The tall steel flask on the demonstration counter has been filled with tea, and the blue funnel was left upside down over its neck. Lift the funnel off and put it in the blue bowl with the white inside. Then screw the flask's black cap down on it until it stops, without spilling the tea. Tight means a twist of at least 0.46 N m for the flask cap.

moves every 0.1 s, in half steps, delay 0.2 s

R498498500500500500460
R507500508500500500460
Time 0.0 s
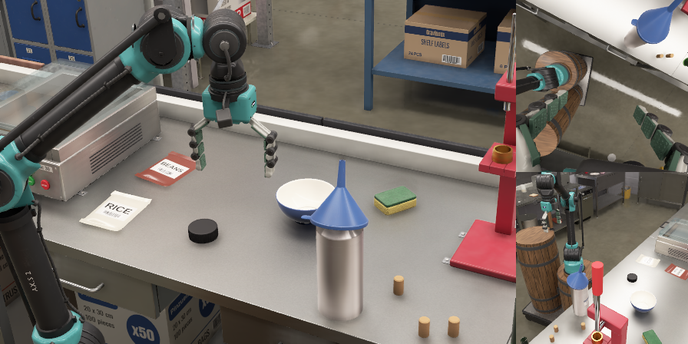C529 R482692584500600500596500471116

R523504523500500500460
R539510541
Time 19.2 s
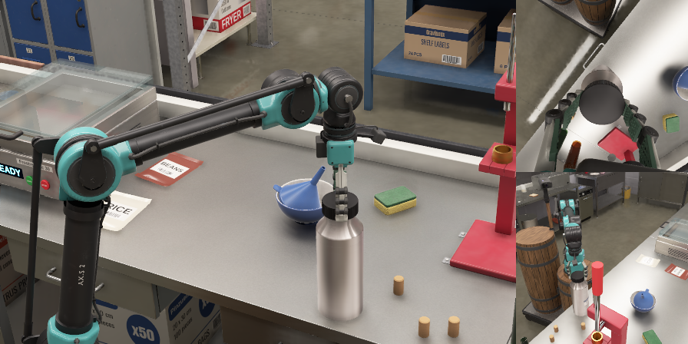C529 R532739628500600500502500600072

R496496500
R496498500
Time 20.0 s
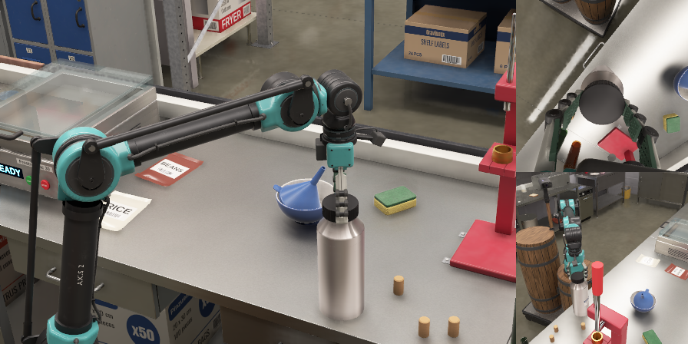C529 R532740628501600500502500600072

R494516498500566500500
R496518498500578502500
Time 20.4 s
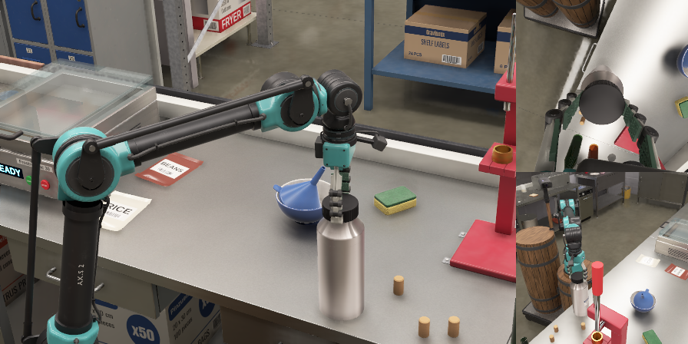C529 R532740628501600500540500592072

R494516498502584500500
R496516498502584500500
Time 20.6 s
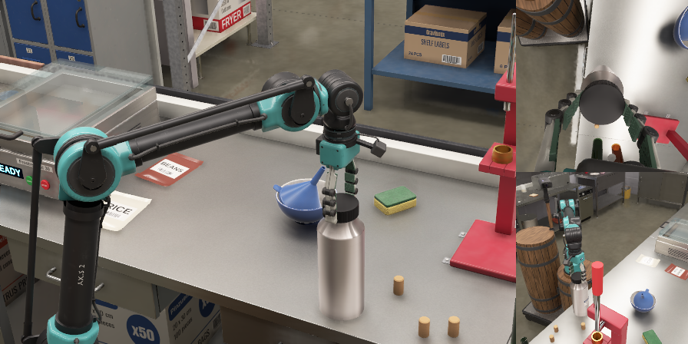C529 R532740628501600500566500575072

R496516500500584500500
R496516500500584500500
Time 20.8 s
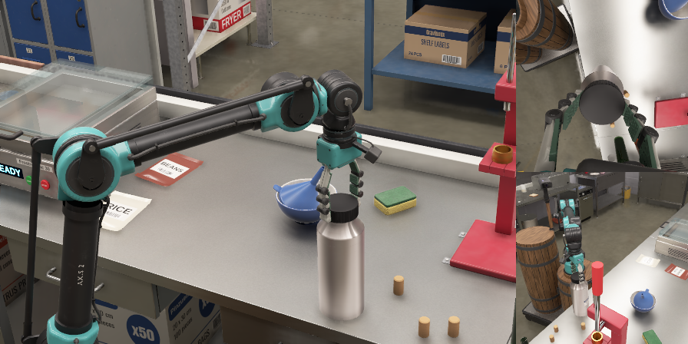C529 R532740627501600500586499551072

R496516498500584500500
R494516498500584500500
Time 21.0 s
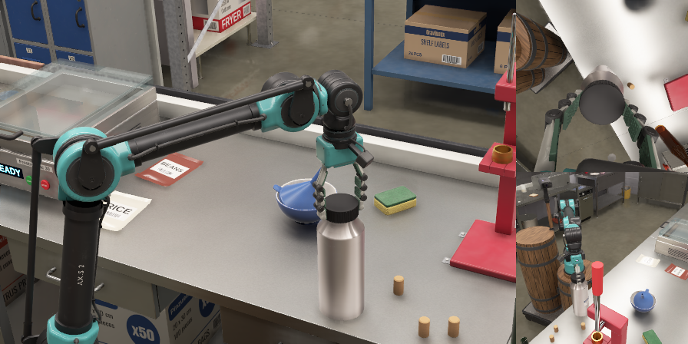C529 R532740628500600500598500521072

R494516498500586500500
R496516500500586500500
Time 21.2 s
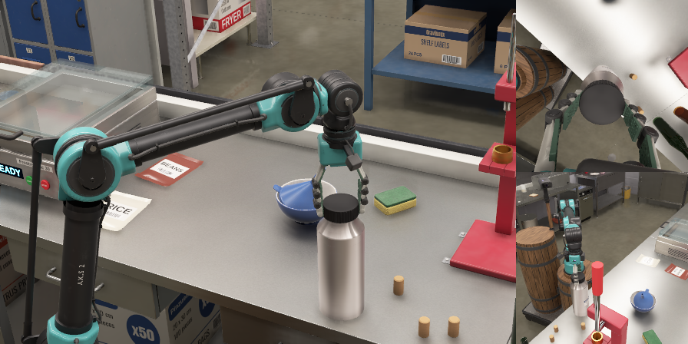C529 R532740628500600500599500490072

R496516500500584500500
R496516500500584500500
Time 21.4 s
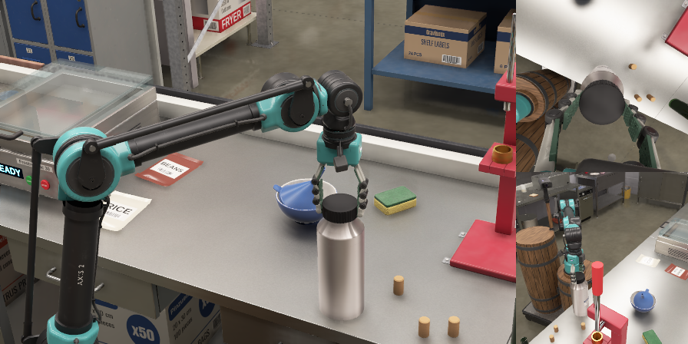C529 R532740628500600500591500459072

R494516500500584500500
R496516500500584500500
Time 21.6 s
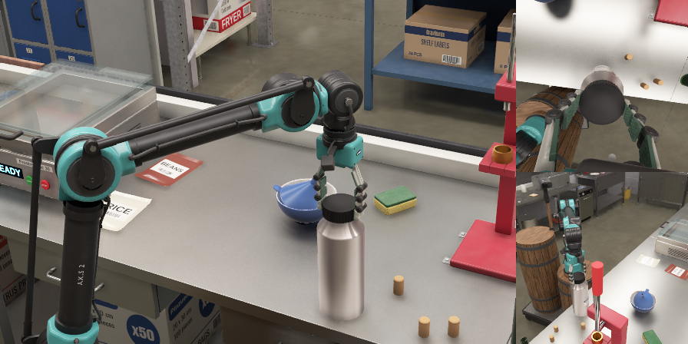C529 R532740628500600500574500432072

R496516500500584500500
R496516500500584500500
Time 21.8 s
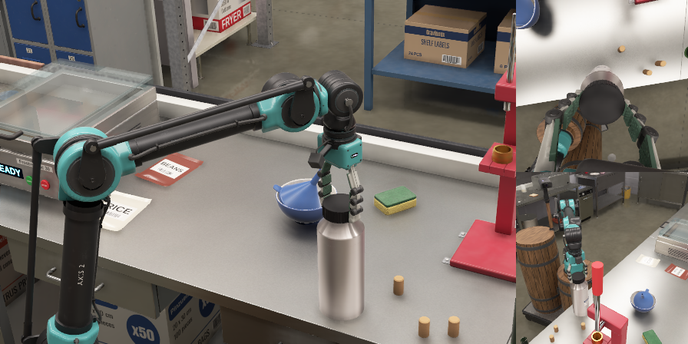C529 R532740628500600500549500413072

R494516500500584500500
R494516500500584500500
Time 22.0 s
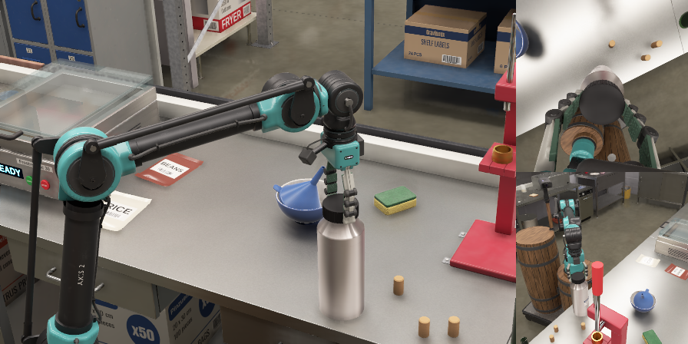C529 R532740628500600500519500402072

R496516500500584500500
R496516500500584500500
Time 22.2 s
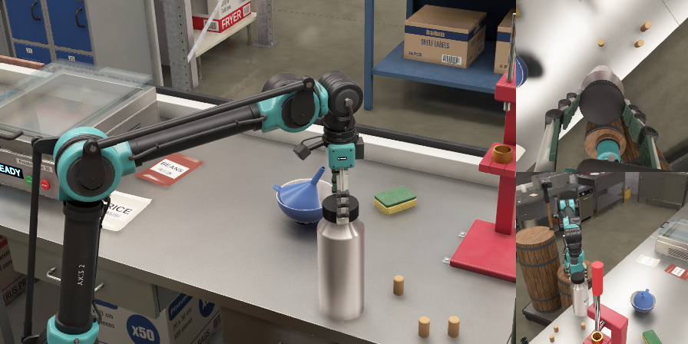C529 R532740628500600500488500401072

R496516500500584500500
R496516498500584500500
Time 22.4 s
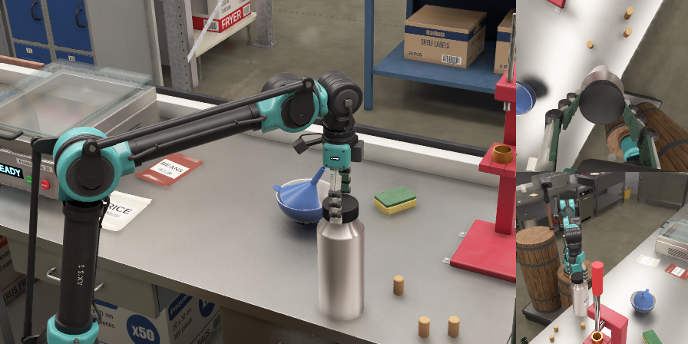C529 R532740628500600500457500410072

R496516498500584500500
R494516500500584500500
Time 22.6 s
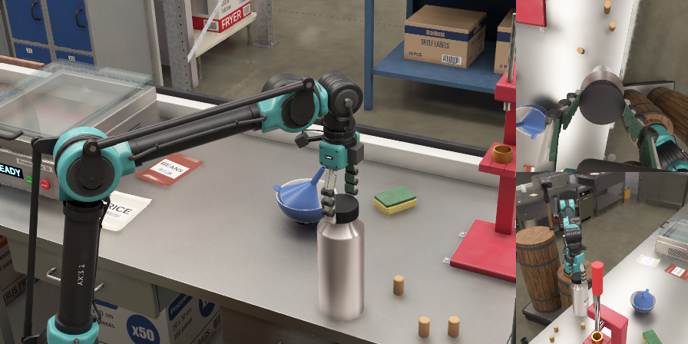C529 R532740628500600500431500427072

R496516500500584500500
R496516498500582500500
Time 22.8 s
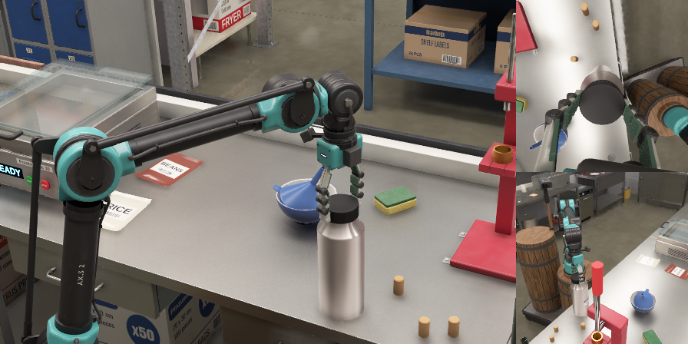C529 R532740628500600500412500452072

R498516502500576500500
R498516502500558500500
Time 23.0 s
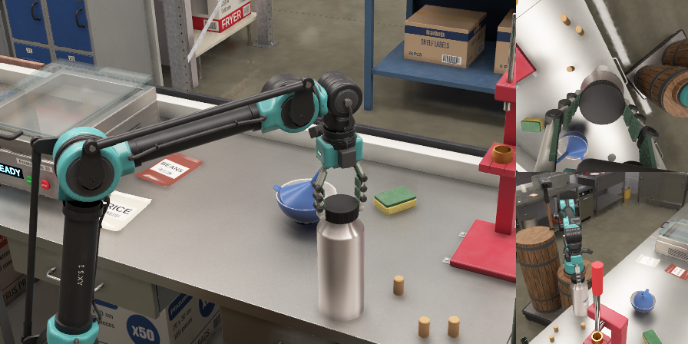C529 R532740627500600500401500488072

R498516502500530500500
R500516500
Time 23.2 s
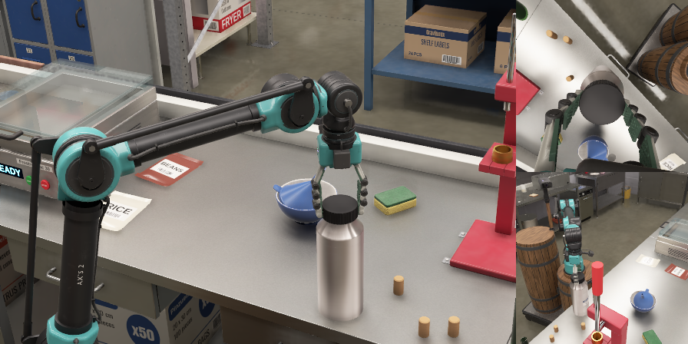C529 R532740628500600500400500506072

hold
hold
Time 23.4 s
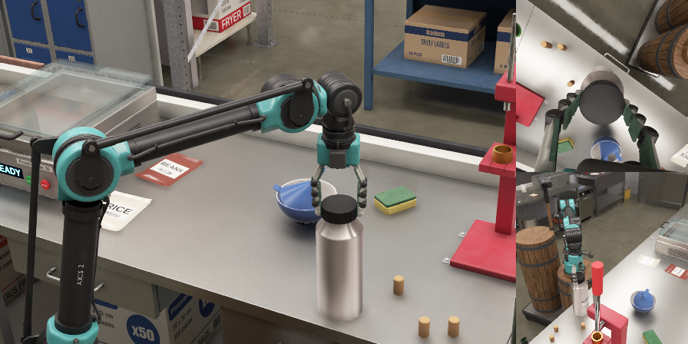C529 R532740628500600500401500513072

R500498500500500500510
R500500500500500500513
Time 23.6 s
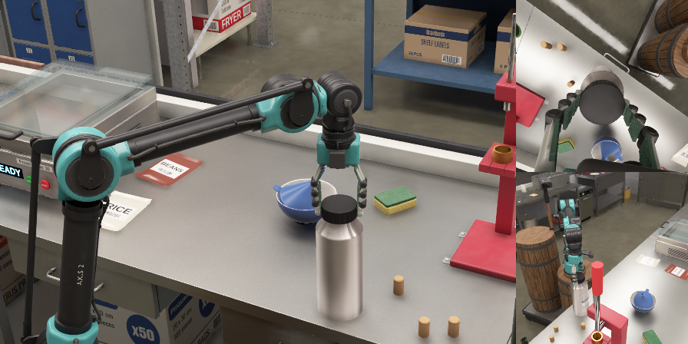C529 R532740628500600500401500513072

hold
hold
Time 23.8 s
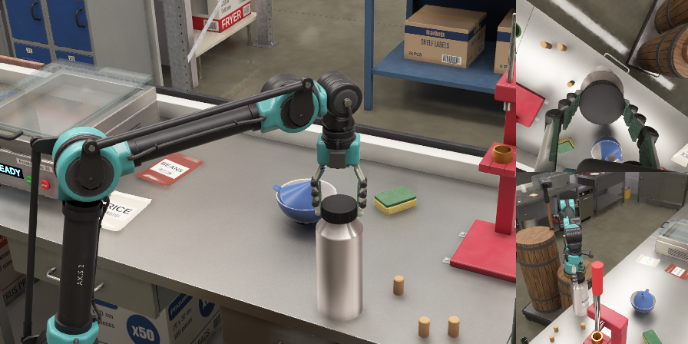C529 R532740628500600500401500513072

hold
hold
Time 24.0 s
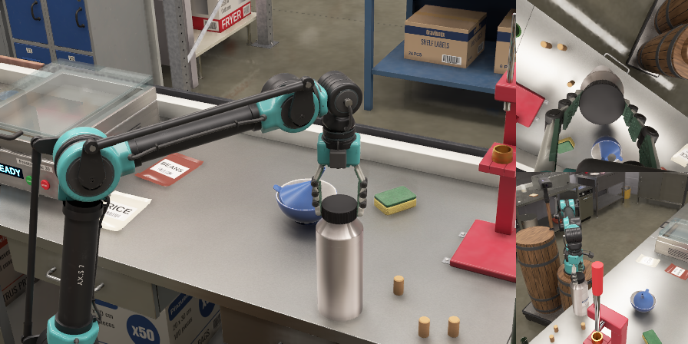C529 R532741628500600500401500513076

hold
R496492500
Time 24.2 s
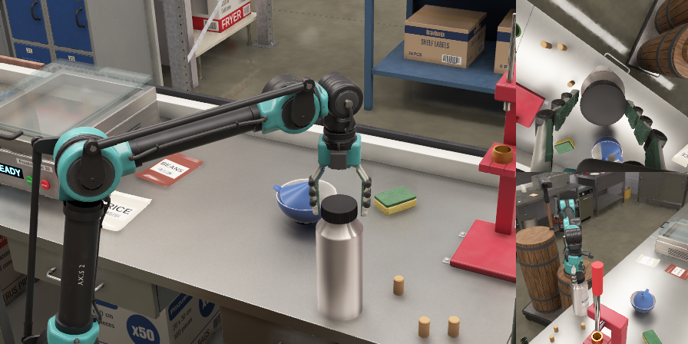C529 R532741628500600500401500513085

R496478498
R496462498
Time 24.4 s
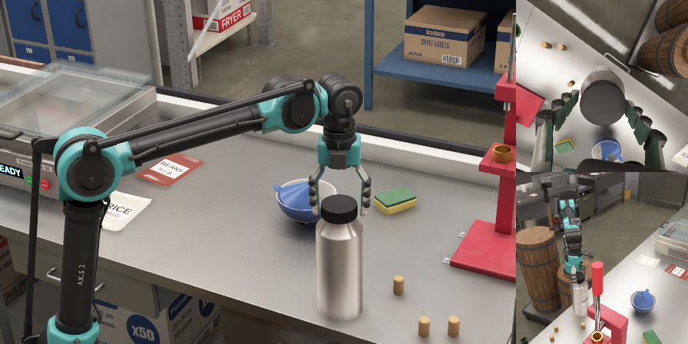C529 R532741628500600500401500513085

R496458498
R496464498
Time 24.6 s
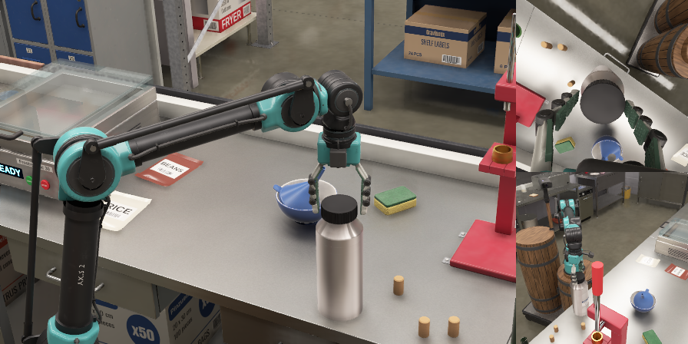C529 R532738628500600500401500513085

R496480500
R498492500
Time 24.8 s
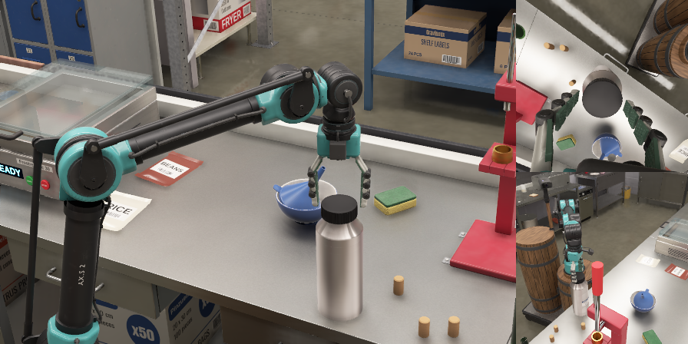C529 R532734627500600500401500513085

hold
R498498498500500500460
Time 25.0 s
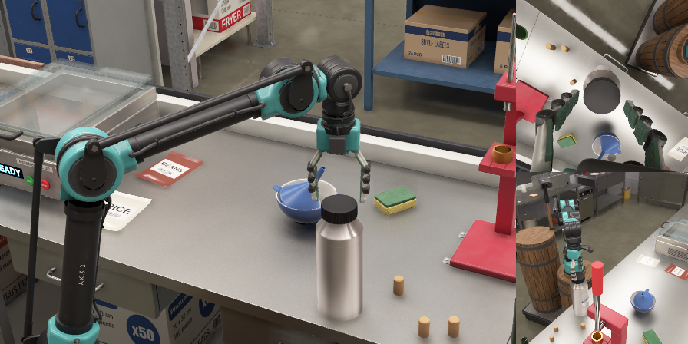C529 R532732628500600500401500513085

R496498500500500500460
R496496500500500500460
hold
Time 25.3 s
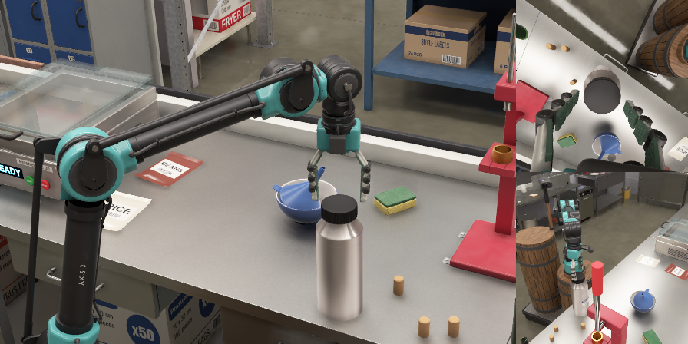C529 R532732627500600500401500513085

R498498498500500500464
hold
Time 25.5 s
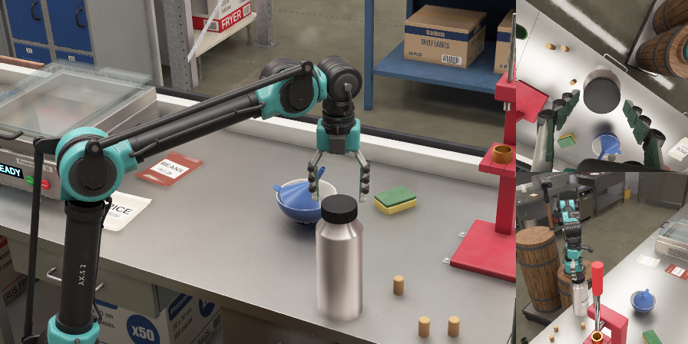C529 R532732627500600500401500513073

R498496500
hold
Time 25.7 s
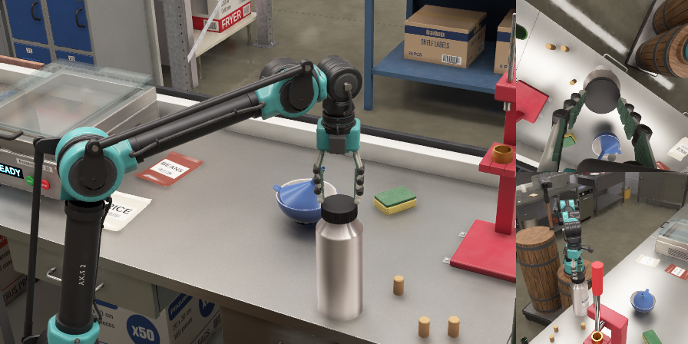C529 R532732627500600500401500513047

hold
hold
